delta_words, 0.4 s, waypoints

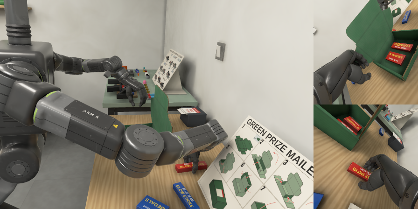R 155 528 740, -1 100 0, -25 0 97, 49, tips 15 14 125, 21 78 126, 4 79 125, -12 79 122, -27 80 109. L -81 384 1025, 14 99 -4, -95 15 28, 22, tips 15 -29 124, 21 -65 125, 4 -65 125, -12 -65 121, -28 -67 109. Base. Camera 1325, 1 35 94, 100 -4 0

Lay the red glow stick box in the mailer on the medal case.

R down 2 away 1 tipaway 0 close 5t500503499i500496499m500497500r500497500l500499500 L right 0 open 1t500501499i500501500m500500500r500500500l500500500 B500500500
